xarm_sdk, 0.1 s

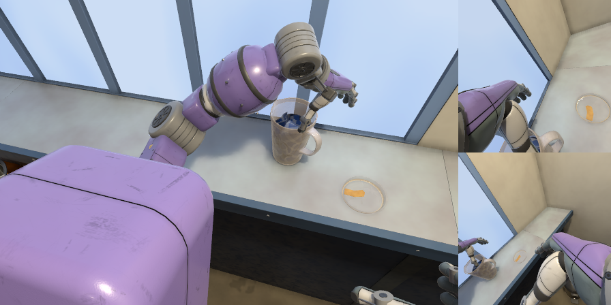R 351 -38 341, 1 75 -66, 93 -25 -27, 96, tips 15 -12 123, 21 106 124, 4 106 125, -13 107 122. L 561 296 198, 0 0 -100, -100 -7 0, 96, tips 15 24 116, 21 -118 117, 4 -119 118, -13 -119 115. Camera 160 -31 677, 27 57 -78, 87 -48 -5
right.set_servo_cartesian([351.1, -38.3, 341.5, -157.9, -44.5, 58.9])
right.set_gripper_position(850)
right.move_thumb(14.9, -12.0, 123.1)
right.move_index(21.1, 105.6, 124.2)
right.move_middle(3.9, 106.3, 125.3)
right.move_ring(-12.6, 106.7, 121.6)
left.set_servo_cartesian([561.3, 296.3, 198.5, 179.8, 0.1, -85.9])
left.set_gripper_position(850)
left.move_thumb(14.8, 24.3, 116.0)
left.move_index(20.9, -117.8, 116.7)
left.move_middle(3.9, -118.7, 117.7)
left.move_ring(-12.9, -118.5, 114.7)

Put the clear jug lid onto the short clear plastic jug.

right.set_servo_cartesian([351.2, -38.6, 341.6, -157.9, -44.5, 58.9])
left.set_servo_cartesian([581.4, 245.2, 198.5, 179.8, 0.1, -88.9])
left.move_thumb(15.5, 25.2, 115.2)
left.move_index(21.0, -117.2, 117.1)
left.move_middle(3.9, -118.5, 117.8)
left.move_ring(-12.9, -118.4, 114.8)
